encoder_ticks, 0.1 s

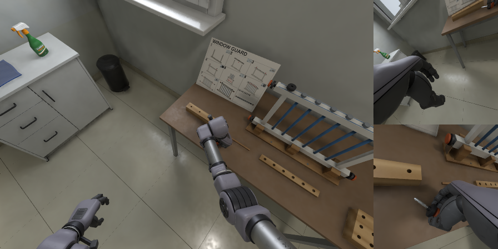R joints 33 -10 46 -25 -80 93, 573 -210 22, -4 34 -94, 11 -93 -35, 26, tips 14 25 124, 22 67 125, 5 64 125, -11 40 61, -27 38 55. L joints -38 26 135 12 -56 15, 292 318 120, 0 -2 -100, -100 10 -1, 44, tips 15 -17 124, 23 -76 125, 5 -76 125, -11 -40 66, -27 -38 59. Torso joints 477. Base. Head -6 60. Camera 226 -7 854, 50 -6 -87, -11 -99 0
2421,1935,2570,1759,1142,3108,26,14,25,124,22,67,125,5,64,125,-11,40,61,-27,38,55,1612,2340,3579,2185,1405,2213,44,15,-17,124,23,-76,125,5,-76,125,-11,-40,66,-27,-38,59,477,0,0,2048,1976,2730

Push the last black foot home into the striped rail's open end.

2420,1936,2572,1759,1141,3107,11,18,49,117,21,53,121,5,55,120,-11,41,58,-27,38,53,1612,2340,3579,2185,1405,2213,44,15,-17,124,23,-77,125,5,-76,125,-11,-40,66,-27,-38,59,477,0,0,2048,1976,2730
